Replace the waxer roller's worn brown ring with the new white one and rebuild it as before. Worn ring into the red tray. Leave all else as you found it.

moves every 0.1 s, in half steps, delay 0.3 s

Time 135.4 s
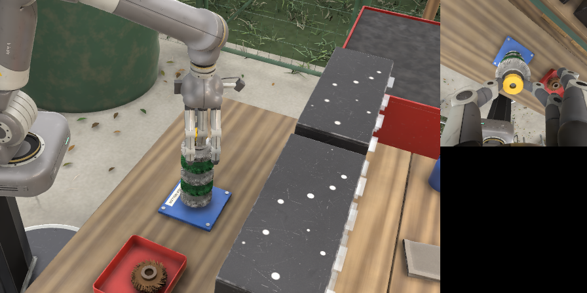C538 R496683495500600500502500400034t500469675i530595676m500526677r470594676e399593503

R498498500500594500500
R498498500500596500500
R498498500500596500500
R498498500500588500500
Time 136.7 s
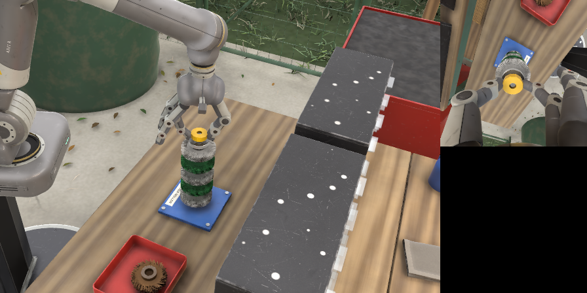C538 R495683495500600500400500500034t500469675i530595676m500526677r470594676e399593505

R500498500500478500500t500498500m500503500
R500500500500458500500t500498500m500503500
R500500498500432500500t500498500i500502499m500503500r500502499
R500500498500414500500
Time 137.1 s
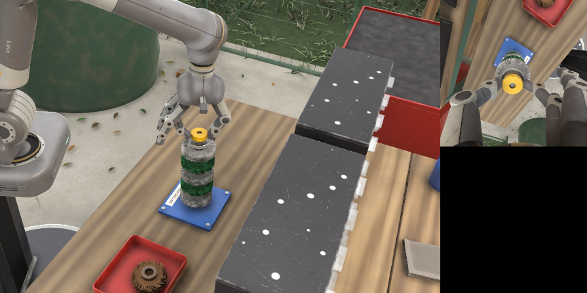C538 R495683495500600500400500494039t500466676i530595676m500528677r470594676e399593505

R500500500500406500500t500498500
R502500500500404500500t500500499i500510495m500502500r500510495
R502500498500404500500t500501500i500518489m500502500r500515492
R502500498500404500500t500501500i500519489m500502500r500520488
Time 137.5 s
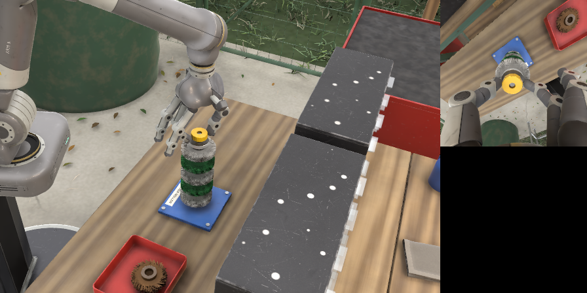C538 R495683495500600500418500443044t500464676i530596676m500531678r470596675e399593505

R502500500500404500500i500515489r500517489
R502500500500404500500i500511492r500513491
R500500500500404500500
R500500500500404500500i500504497r500503497
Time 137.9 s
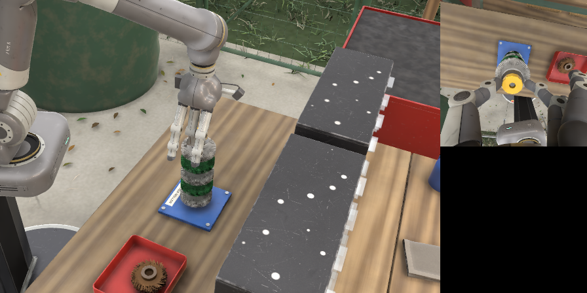C538 R496683495500600500478500402046t500464675i530615665m500533678r470614665e399593504

R502500502500404500500i500501499
R502500500500406500500i500501499r500501499
R500498502500406500500t500499500e500502488
R500498502500404500500r500501499
